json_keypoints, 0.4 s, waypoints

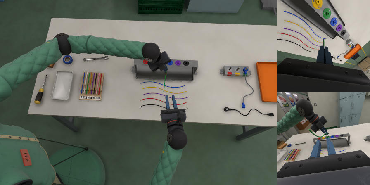R 793 -159 1116, 53 83 -19, 84 -54 1, 20. L 916 14 1021, 37 -21 -91, 89 -21 41, 2. Camera 464 -369 2114, 21 30 -93, 80 -60 -1
{"right": {"points": [729.4, -257.9, 1139.4, 776.0, -147.9, 1116.3, 809.8, -169.5, 1116.6]}, "left": {"points": [871.9, 39.4, 1129.9, 925.8, 11.5, 1025.8, 906.2, 16.0, 1016.8]}}

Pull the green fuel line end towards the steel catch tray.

{"right": {"points": [745.6, -187.0, 1075.1, 794.9, -79.3, 1047.1, 828.1, -102.0, 1047.2]}, "left": {"points": [885.0, 93.0, 1125.2, 930.3, 62.7, 1017.9, 911.2, 61.3, 1012.1]}}
